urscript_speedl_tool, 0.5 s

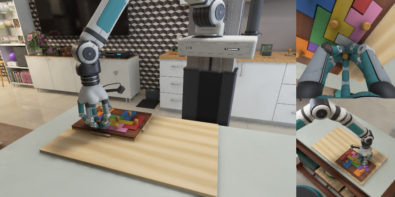R -196 330 581, 2 100 0, -71 1 -71, 20, tips 0 -19 146, 17 -5 146, 10 14 146, -11 15 146, -17 -5 146. Camera 376, -1 38 92, 100 3 0

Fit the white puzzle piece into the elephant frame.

speedl(in_tool([0.003, -0.013, -0.144, -0.15, -0.03, 0.00]), a=5)
rq_move(188)
set_thumb([0.000, -0.013, 0.001])
set_index([0.011, -0.003, 0.001])
set_middle([0.008, 0.010, 0.001])
set_ring([-0.006, 0.010, 0.001])
set_little([-0.011, -0.004, 0.001])
